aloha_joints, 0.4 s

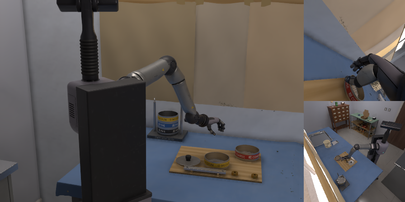R joints 149 66 -70 92 12 44 10, 76 -725 126, -6 -47 -88, -11 -88 47, 25, tips 13 21 104, 18 58 106, 4 58 105, -11 58 102. Torso joints 804. Base. Camera -1193 630 800, 77 -57 -27, -59 -80 0
[2.598, 1.156, -1.221, 1.601, 0.202, 0.767, 0.168, 0.31, 0.013, 0.021, 0.104, 0.018, 0.058, 0.106, 0.004, 0.058, 0.105, -0.011, 0.058, 0.102, 0.804, 0.000, 0.000, 0.000]

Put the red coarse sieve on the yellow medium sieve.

[2.551, 1.352, -1.356, 1.370, 0.163, 0.701, 0.340, 0.31, 0.013, 0.020, 0.104, 0.018, 0.058, 0.106, 0.004, 0.058, 0.105, -0.011, 0.058, 0.102, 0.804, 0.000, 0.000, 0.000]
